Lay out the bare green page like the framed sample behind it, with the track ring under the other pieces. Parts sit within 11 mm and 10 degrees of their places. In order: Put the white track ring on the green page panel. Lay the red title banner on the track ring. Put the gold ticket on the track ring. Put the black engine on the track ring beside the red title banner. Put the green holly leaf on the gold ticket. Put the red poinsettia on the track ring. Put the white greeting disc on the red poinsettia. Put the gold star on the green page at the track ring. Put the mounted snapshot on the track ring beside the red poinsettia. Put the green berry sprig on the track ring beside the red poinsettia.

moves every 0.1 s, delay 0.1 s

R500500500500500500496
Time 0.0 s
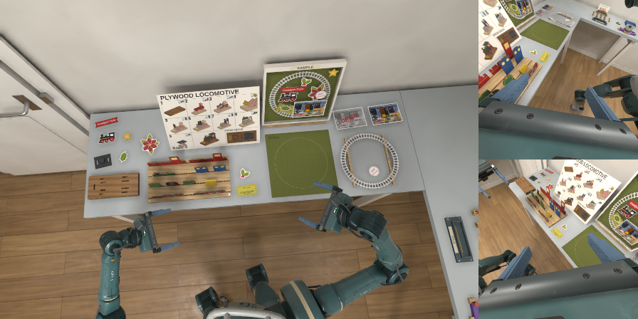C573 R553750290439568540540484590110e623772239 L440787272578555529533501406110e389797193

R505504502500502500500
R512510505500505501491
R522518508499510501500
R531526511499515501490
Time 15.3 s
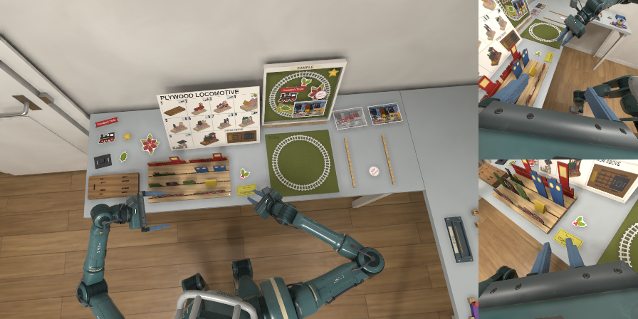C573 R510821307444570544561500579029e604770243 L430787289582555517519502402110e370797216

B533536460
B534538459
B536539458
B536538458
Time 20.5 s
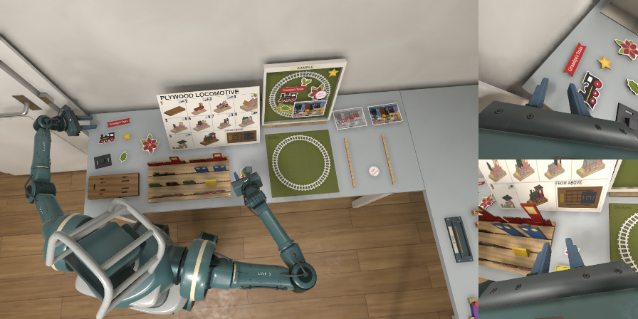C573 R497822332471570565591500541029e548770231 L325839396561571535550500413039e308795303

L505489499500502500500
L511486499500503500500
L516487498500504500500
L516491499500503499500
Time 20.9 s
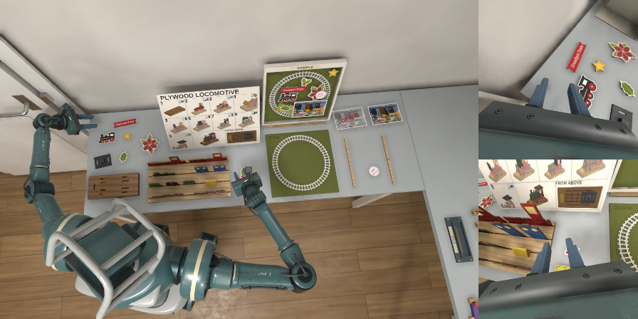C573 R497822332471570565591500541029e548770231 L328835396562571533547500412039e307794303

L513496499500502499500
hold
L502501500500501500500
hold
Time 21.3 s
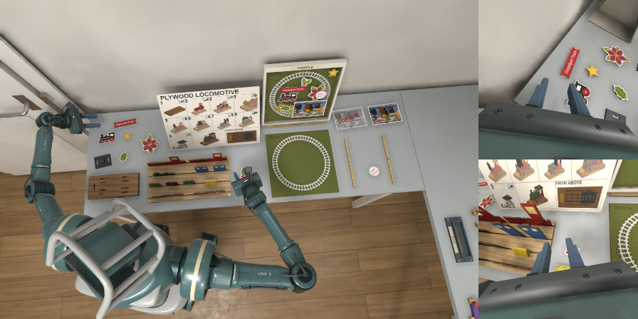C573 R497822332470570565591500541029e548771231 L333833395563570532545500411039e307795303

hold
L500500500
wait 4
B503498501
B508493503
L501500501 B513488506
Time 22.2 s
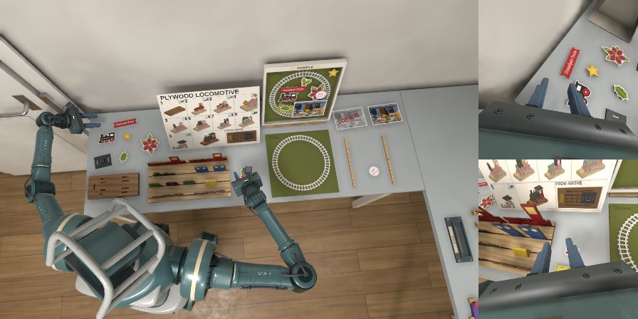C573 R497821333470570565591500541029e549770232 L333833396564570532544500410039e308794304

B513487507
hold
hold
hold
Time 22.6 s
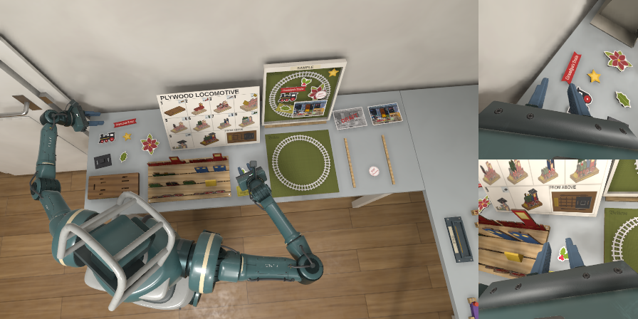C573 R501822337469570564590500543029e554770237 L336833398563571532546500411039e312794306

hold
hold
hold
hold
L500504500
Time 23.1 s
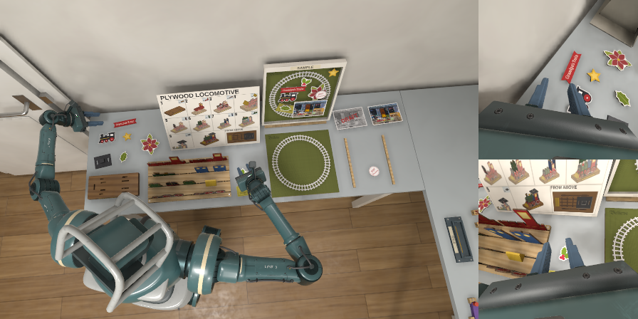C573 R500822337469570564590500543029e554770237 L335833398563570533546500411039e312794306

L500508500
L500511499
L501511499
L501508499
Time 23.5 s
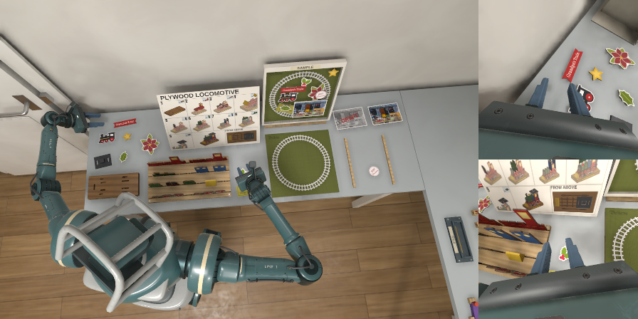C573 R500822337469570564590500543029e554770237 L335836398563570532546500411039e312795306

L500505500
hold
hold
hold
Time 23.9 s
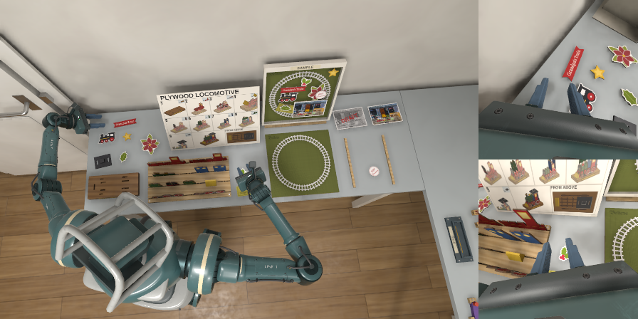C573 R500822337469570564590500543029e554770237 L335838398563570532546500411039e313796306

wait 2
L505493500
L512487500
L522487499500501500500
L529492499
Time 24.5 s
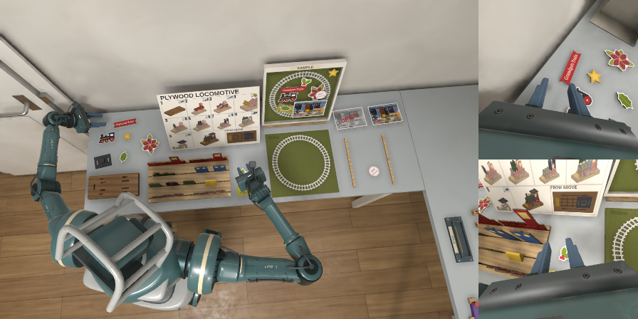C573 R500822337470570564590500543029e554770237 L339835398563571533546500411039e312796305

L528501499500501500500
L520509499500501500500
L512512499
L506509500
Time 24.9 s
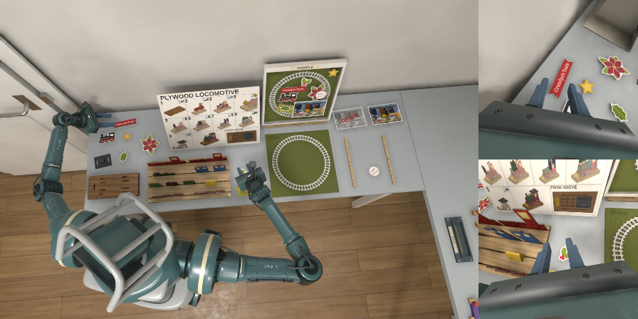C573 R500822337469570564590500543029e554770237 L349836397563571531544500410039e313798305

L502505500
hold
hold
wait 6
L502505500
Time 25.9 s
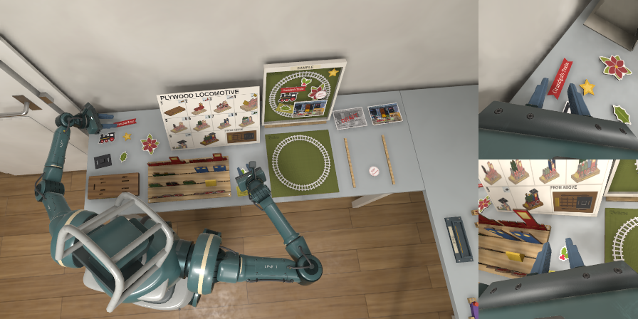C573 R500822337469570564590500543029e554770237 L350838397563571531544500410039e314799305

L504510501500501500500
L505515501
L503515502500501500500
L501514501
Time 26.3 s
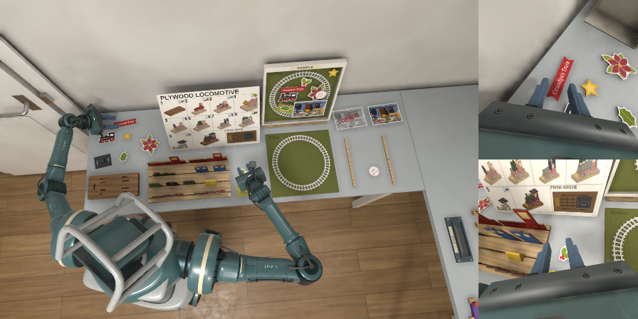C573 R500822337469570564590500543029e554770237 L351842397564571531543500410039e315800305

L500511500
L500508500
L500505500
hold
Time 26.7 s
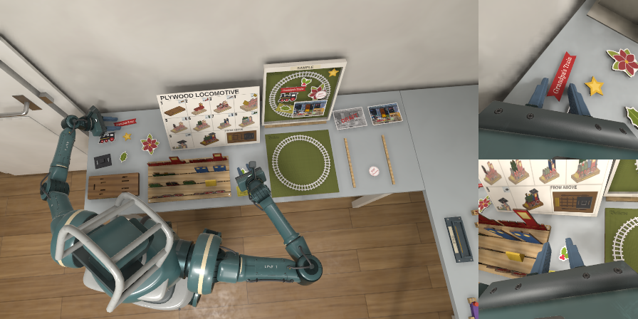C573 R500822337469570564590500543029e554770237 L351846398564571531543500410039e317801306

hold
L500500500500500500494
hold
L500500500500500500494
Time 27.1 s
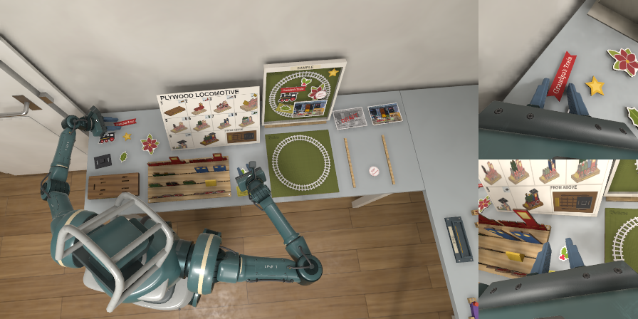C573 R500822337469570564590500543029e554770237 L351847398564571531543500410033e317801306

L500500500500500500494
L500500500500500500494
L500500500500500500494
hold
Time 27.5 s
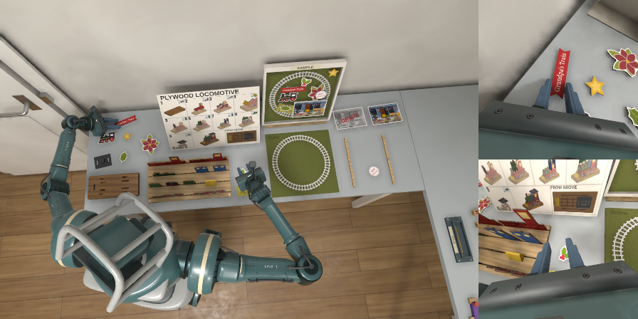C573 R500822337469570564590500543029e554770237 L351847398564571531543500410025e317801306

hold
L500500500500500500494
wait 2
L502491499
L505481497500501500500
L514471489500502500500
L525467479500504500500
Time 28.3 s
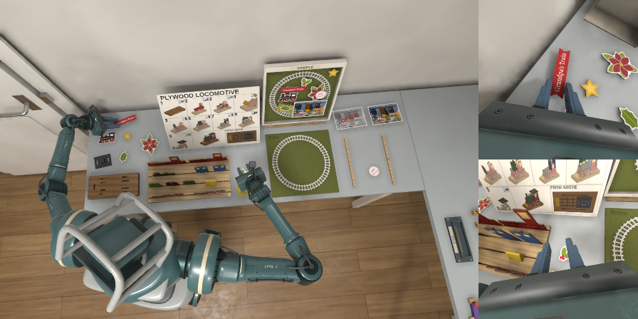C573 R500822337469570564590500543029e554770237 L353842397564571530542500409025e316800306

L532471468500505500500
L534478460499505499500e484500479
L535485456499506499500
L536488454500506499500
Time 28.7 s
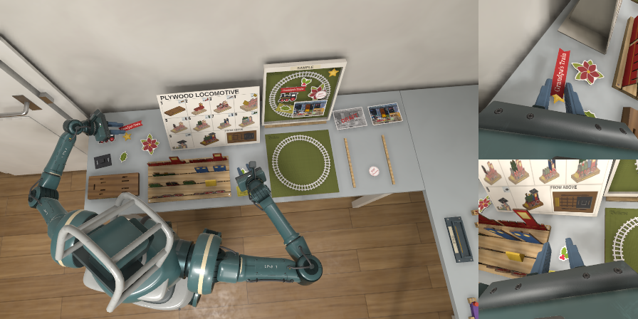C573 R500822337469570564590500543029e554771237 L366831383565571526536500407025e309799298

L538488456500506499500
L539487459500507499500
L543484464500507499500
L546481470499507500500
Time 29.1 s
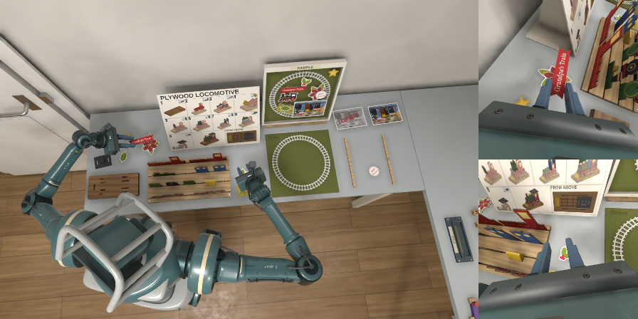C573 R500822337469570564590500543029e554771237 L382825365568571520528501404025e304798292

L549477480499506500500
L550474489500506500500
L551473496500506499500
L550473501500505499500
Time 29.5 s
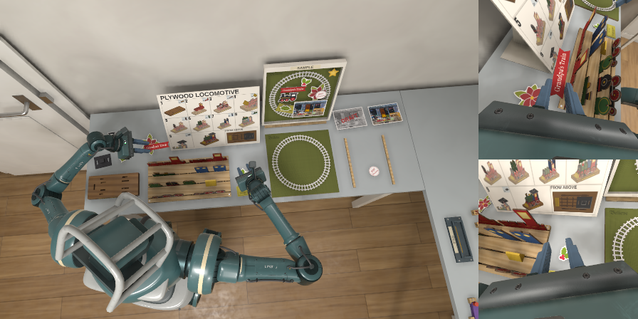C573 R500822337470570564590500543029e554771237 L402816357569571513519500402025e311800299

L546476507500504500500
L540480510500504500500
L529485510
L518491507501501500500
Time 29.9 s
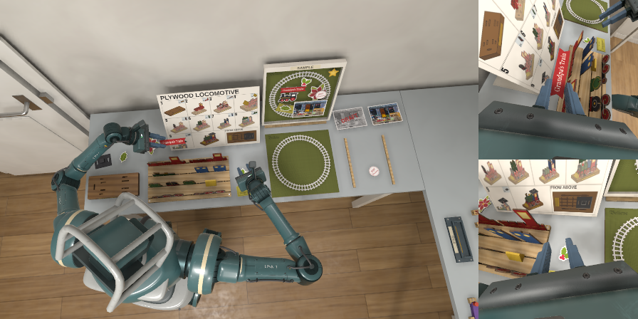C573 R500822337470570564590500543029e554771237 L420806360570571509513499401025e326801314

L508496504
hold
hold
hold
B500499500
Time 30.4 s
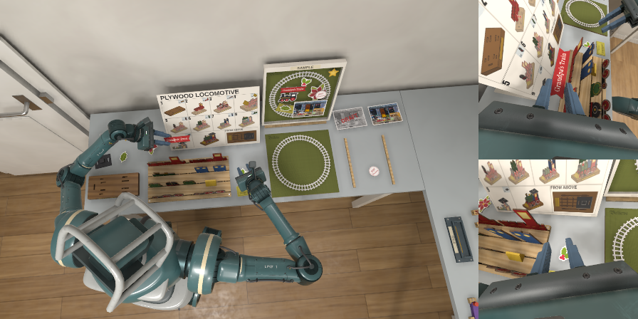C573 R500822337469570564590500543029e554771237 L424805362570571509513500401025e331800318

B500497500
B501493500
B502489500
B503484500
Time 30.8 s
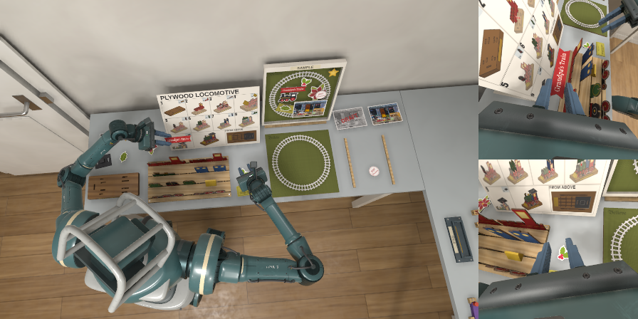C573 R502821337470570564590500543029e555771237 L425805362570571509513500401025e332800318

B503481500
B503478500
B504474500
B504471500
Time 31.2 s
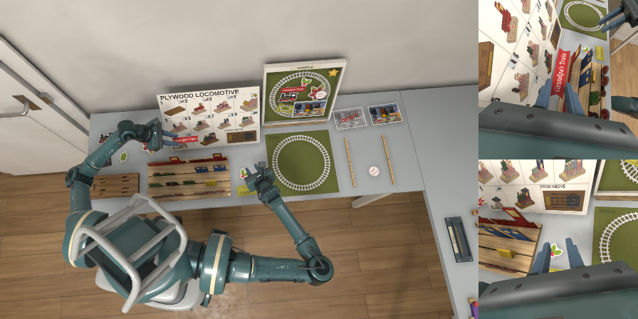C573 R510822337470570564590500543029e562771237 L434805361570571509513500401025e340800317

B505469500
B505467500
B505465500
B505462500
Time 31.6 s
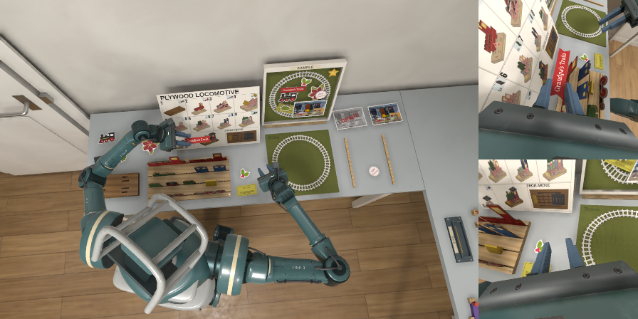C573 R524822336470570564590500543029e575771237 L447805361570571509513500401025e353800317

L501499500 B506461500
B506461500
B506460500
B506460500
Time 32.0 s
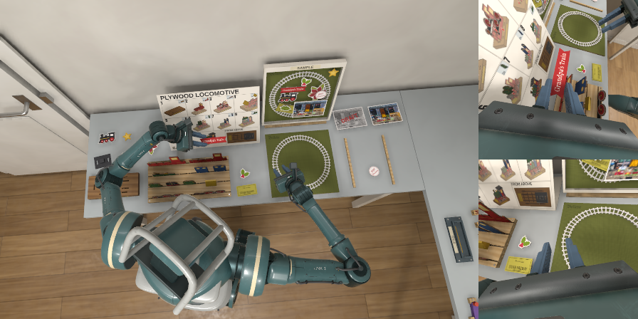C573 R540822336469570564590500543029e592771236 L464805361570571509513500401025e369800317

B506460500
B506461500
B506462500
B506463500
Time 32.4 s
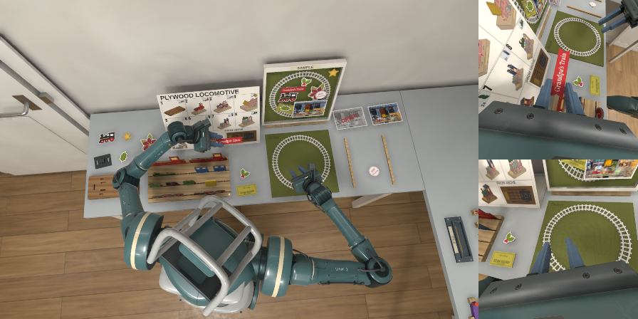C573 R557822336469570564590500543029e609771236 L481805360570571509513500401025e386800317

B505465500
B505467500
B504470500
B504473500
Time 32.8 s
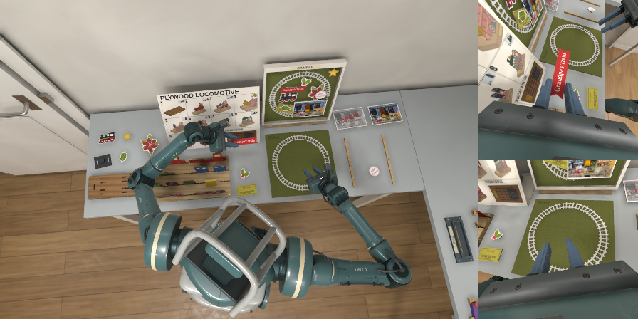C573 R572822335469570564590500543029e624771235 L495805360570571509513500401025e401800316

B504476501
B504479501
B503482500
B502486499
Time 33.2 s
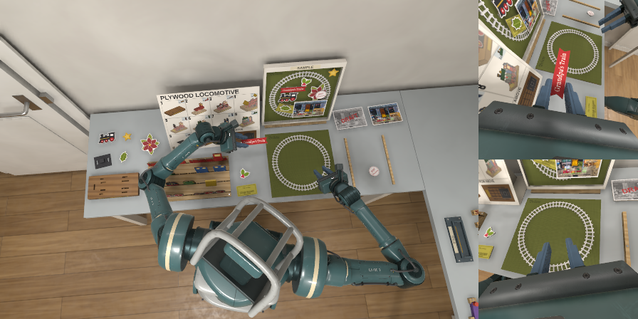C573 R582822335469570564590500543029e634771236 L505805360570571509513500401025e412800316

B501490500
B501494500
hold
hold
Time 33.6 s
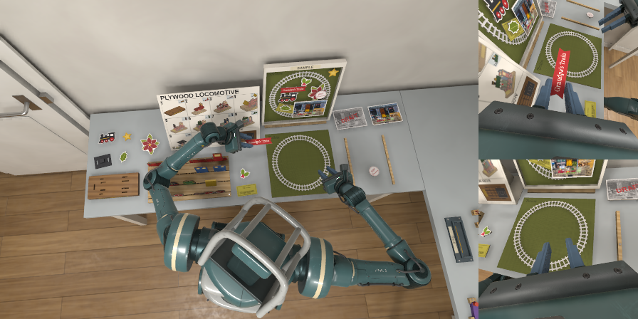C573 R586822335469570564590500543029e639771235 L509805360570571509513500401025e416800316

hold
hold
hold
L507506501
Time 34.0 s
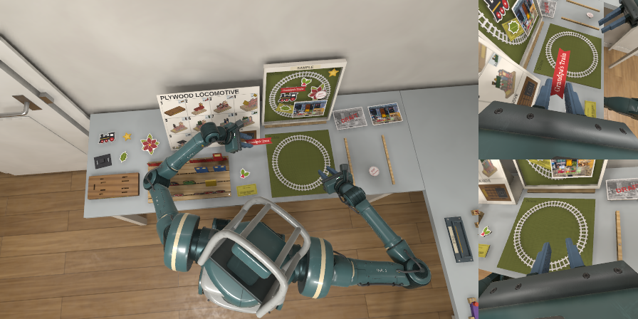C573 R586822335469570564590500543029e639771235 L509805360570571509513500401025e416800316

L515513501
L528523502
L537530504
L542535504
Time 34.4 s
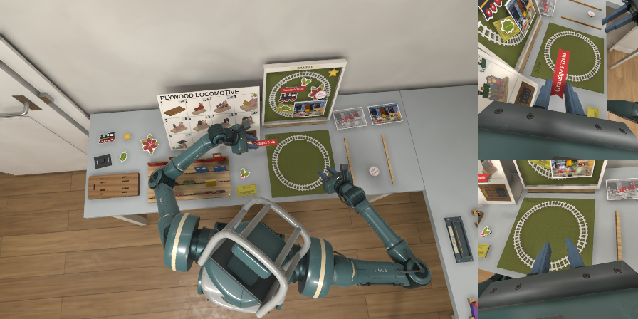C573 R586822335470570564590500543029e639771235 L517812361570571509513500401025e421802317

L544536504
L544535504
L543532505501501500500
L538530504
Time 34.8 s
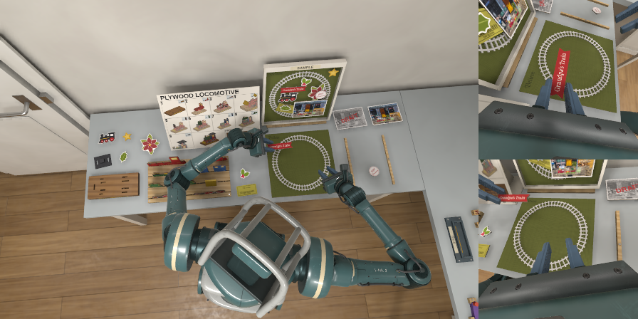C573 R586822335470570564590500543029e639771235 L535826363570571509512500401025e435807318

L532526504
L524522503
L519518502
L513513501
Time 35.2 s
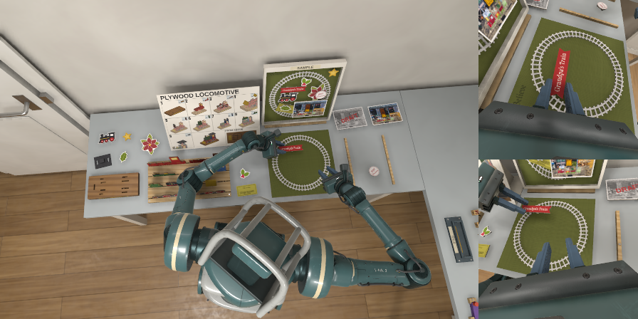C573 R586822335469570564590500543029e639771235 L548837364570571508512500401025e447809318

L508508501
hold
L501501500
hold
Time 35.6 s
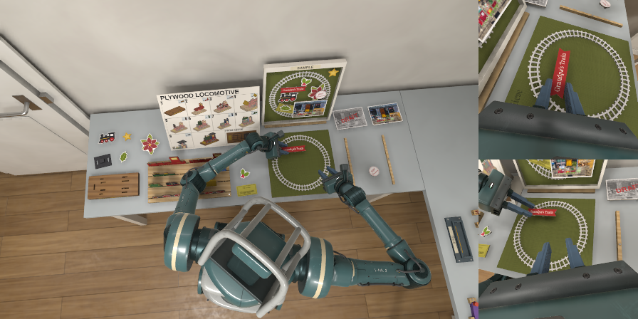C573 R586822335469570564590500543029e639771235 L551840364570571509512500401025e451810318

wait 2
L500503496
L500506493
L500509492500501500500
L500510495
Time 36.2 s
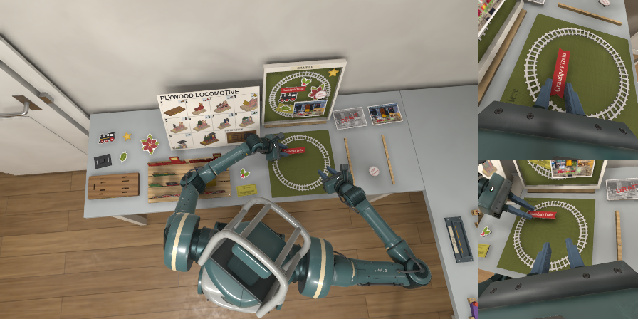C573 R586822335469570564590500543029e639771235 L551841362570571508512500401025e451811317

L500510497
L499509499
L499506500
L500504501500500500510
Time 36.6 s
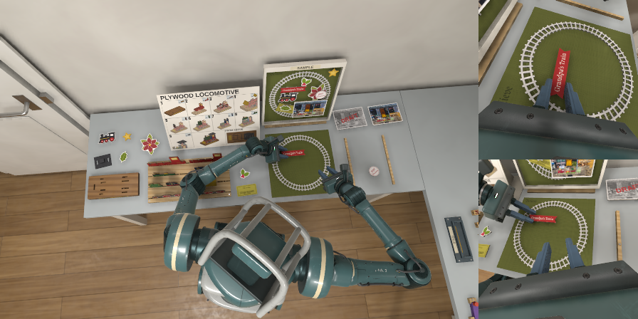C573 R586822335469570564590500543029e639771235 L551845361570571508511500401025e450812315

L500502501500500500508
hold
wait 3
R492502498500497500503 L500491500
R482504497500494499508 L499479500500499500500
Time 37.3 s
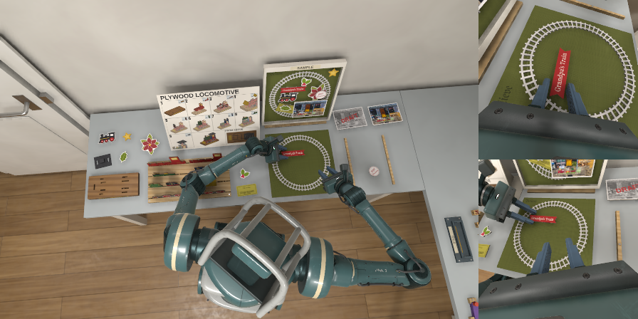C573 R586822335469570564590500543029e639771235 L551846362570571508511500401033e450813315

R469507494499489499500 L496463501500496500500e495494505
R461508492499484499505 L491454501500493500508
R458509491499482499500 L482451500499491500500
R459509492499481498506 L472454498499491500509
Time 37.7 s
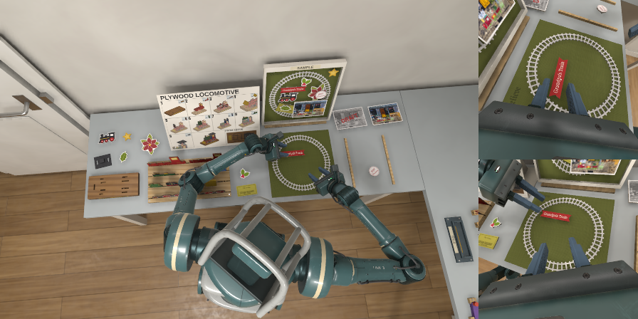C573 R574824333461571558583500556042e638777239 L549833362569571512516500401037e448810317

R460509492499481498500 L460465496499490501500
R462508493499482499506 L453476495499490501505
R463508492499481499500 L447485495499490500500
R464507493499481498500 L445491494499490500505
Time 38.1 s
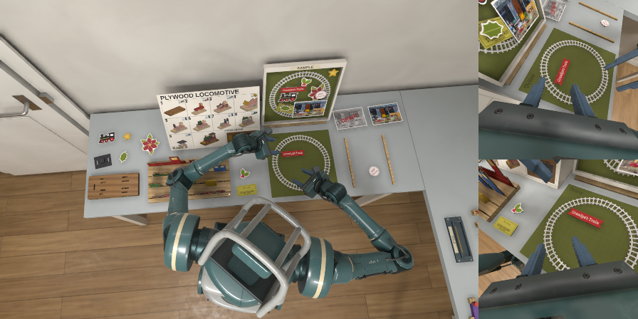C573 R558828329449573545565499576055e634787247 L534817360566572521530500405051e435807318

R464507492499481498500 L444494494499489500500e455501479
R465507492499482499500 L444496494499489500505e456500476
R465506492499482499500 L443499494499488501500
R464506492499482499503 L443500494499488501506
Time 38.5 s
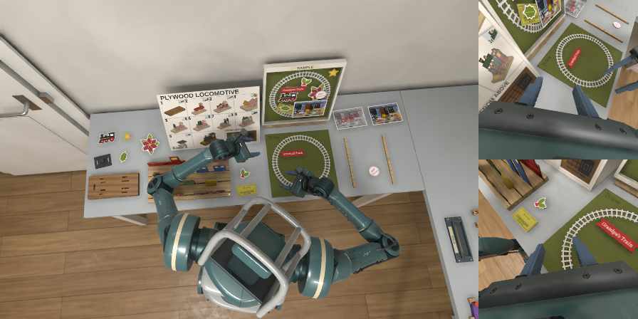C573 R543831326440574529542498591055e629796257 L510814358562572531545499411061e416807310

R464506493499481498500 L443500494499488500500
R463506492499481498500 L442501495499488500505
R463506492499482499500 L443501496498488500500
R464507492499483499500 L442501498498487501506
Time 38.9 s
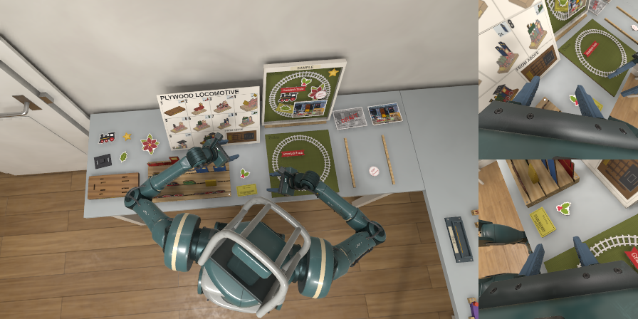C573 R527833323436576511516499599058e620802269 L486813355556573541560499420072e397802296

R467508493499485499500 L442501500499487501500
R470508493500488499500 L444501500499487501506
R480506495500492499500 L457500501500490500500
R489504498500495499500 L472500501500494500500
